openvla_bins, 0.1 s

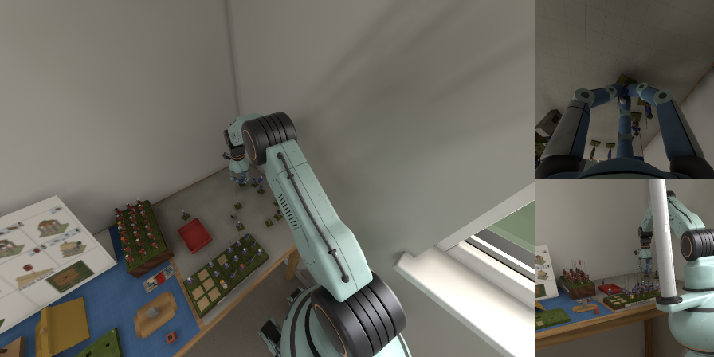R -131 9 899, 0 70 71, 91 -31 30, 6, tips 0 -12 146, 9 6 145, -9 6 146. Base. Head -41 46. Camera 698, 0 -70 -72

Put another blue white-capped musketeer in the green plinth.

128 127 127 128 128 128 0 128 128 128 128 128 128 128 128 128 128 128 128 128 128
